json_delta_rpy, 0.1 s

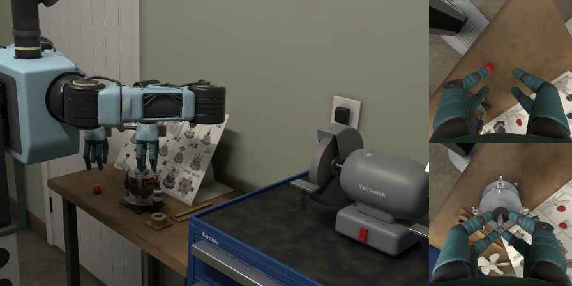R 368 -59 132, 0 0 -100, 71 71 0, 23, tips 19 -19 131, 19 20 131, -19 10 128, -19 -10 128. L 314 140 90, 0 0 -100, 71 71 0, 38, tips 19 27 131, 19 -27 132, -19 -27 132, -19 27 131. Base. Camera -509 -1252 705, 66 68 -32, 73 -68 3

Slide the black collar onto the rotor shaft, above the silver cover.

{"right": {"grip": 0.07}}
